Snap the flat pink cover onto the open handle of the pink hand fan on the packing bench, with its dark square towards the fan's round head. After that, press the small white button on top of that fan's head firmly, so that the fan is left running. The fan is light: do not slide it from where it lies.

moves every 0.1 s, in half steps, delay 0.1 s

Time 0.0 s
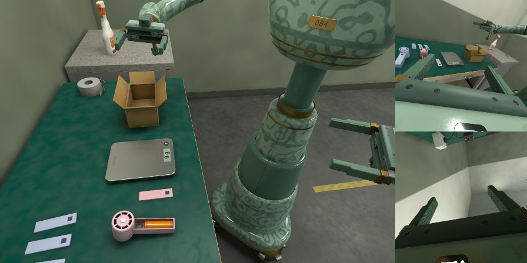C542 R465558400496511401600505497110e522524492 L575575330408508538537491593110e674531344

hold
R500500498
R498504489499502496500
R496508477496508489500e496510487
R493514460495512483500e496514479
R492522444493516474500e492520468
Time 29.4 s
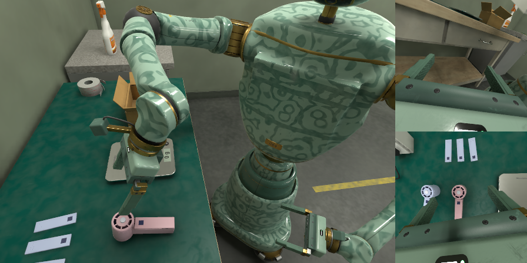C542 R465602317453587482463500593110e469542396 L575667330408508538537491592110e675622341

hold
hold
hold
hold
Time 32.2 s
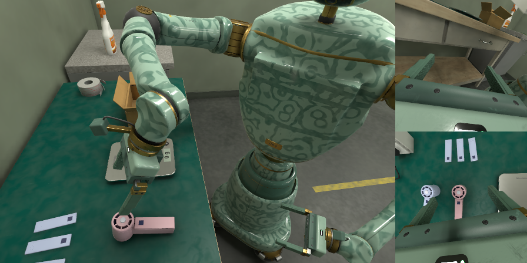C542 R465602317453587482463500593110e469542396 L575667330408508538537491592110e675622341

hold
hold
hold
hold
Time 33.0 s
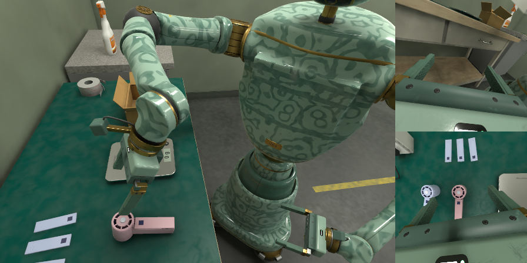C542 R465602317453587482463500593110e469542396 L575667330408508538537491592110e675622341

hold
hold
hold
hold
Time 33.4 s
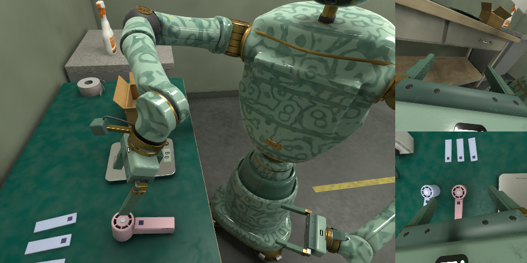C542 R465602317453587482463500593110e469542396 L575667330408508538537491592110e675622341

hold
hold
hold
hold
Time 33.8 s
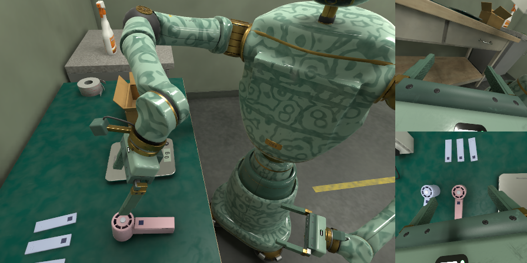C542 R465602317453587482463500593110e469542396 L575667330408508538537491592110e675622341

hold
hold
hold
hold
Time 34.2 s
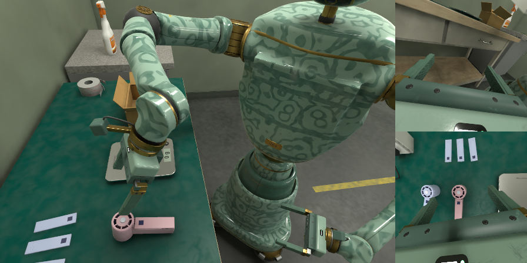C542 R465602317453587482463500593110e469542396 L575667330408508538537491592110e675622341

hold
hold
hold
hold
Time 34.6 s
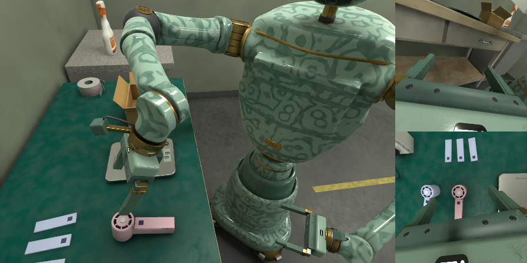C542 R465602317453587482463500593110e469542396 L575667330408508538537491592110e675622341

hold
hold
hold
hold
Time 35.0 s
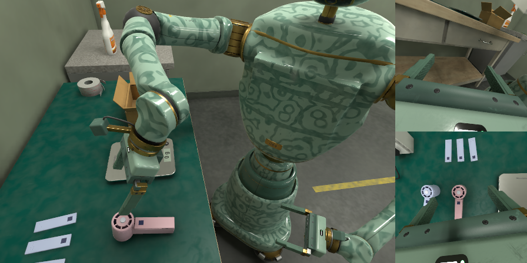C542 R465602317453587482463500593110e469542396 L575667330408508538537491592110e675622341

hold
hold
hold
hold
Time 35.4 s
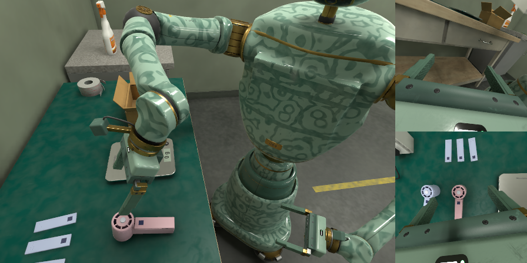C542 R465602317453587482463500593110e469542396 L575667330408508538537491592110e675622341

hold
hold
hold
hold
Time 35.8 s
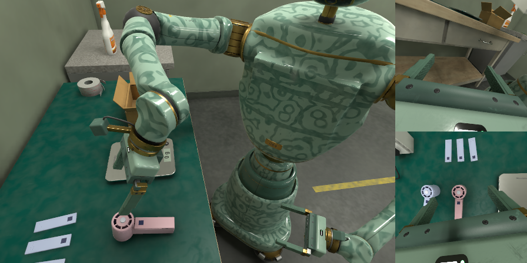C542 R465602317453587482463500593110e469542396 L575667330408508538537491592110e675622341

hold
hold
hold
hold
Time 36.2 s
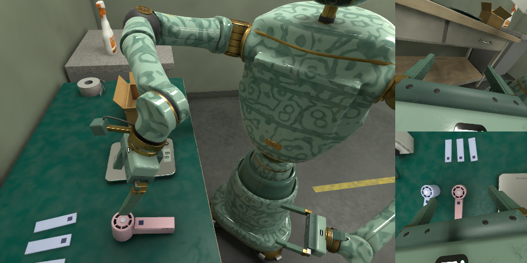C542 R465602317453587482463500593110e469542396 L575667330408508538537491592110e675622341

hold
hold
hold
hold
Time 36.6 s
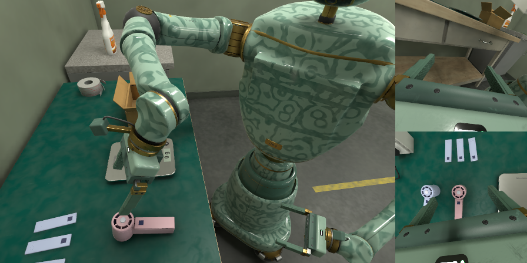C542 R465602317453587482463500593110e469542396 L575667330408508538537491592110e675622341

hold
hold
hold
hold
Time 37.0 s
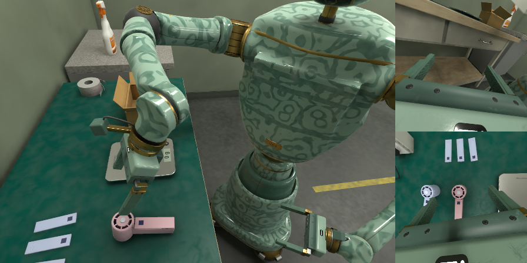C542 R465602317453587482463500593110e469542396 L575667330408508538537491592110e675622341

hold
hold
hold
hold
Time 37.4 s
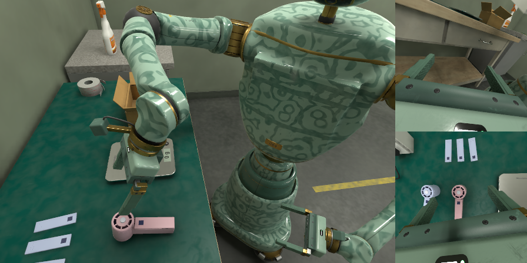C542 R465602317453587482463500593110e469542396 L575667330408508538537491592110e675622341

hold
hold
hold
hold
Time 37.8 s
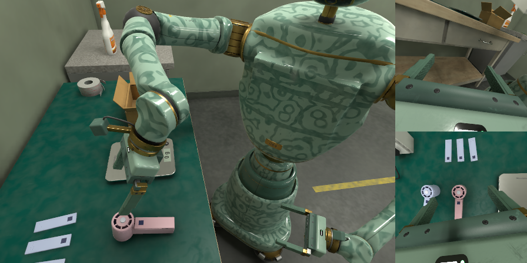C542 R465602317453587482463500593110e469542396 L575667330408508538537491592110e675622341

hold
hold
hold
hold
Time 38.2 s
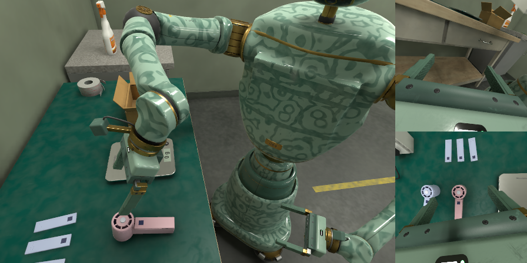C542 R465602317453587482463500593110e469542396 L575667330408508538537491592110e675622341

hold
hold
hold
hold
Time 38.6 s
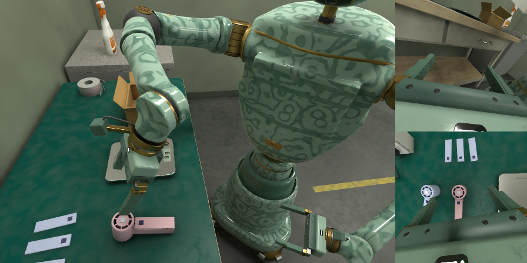C542 R465602317453587482463500593110e469542396 L575667330408508538537491592110e675622341

hold
hold
hold
hold
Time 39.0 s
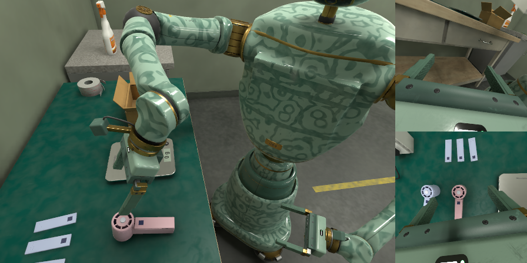C542 R465602317453587482463500593110e469542396 L575667330408508538537491592110e675622341

hold
hold
hold
hold
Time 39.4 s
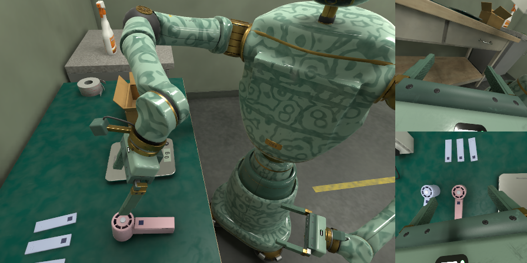C542 R465602317453587482463500593110e469542396 L575667330408508538537491592110e675622341

done
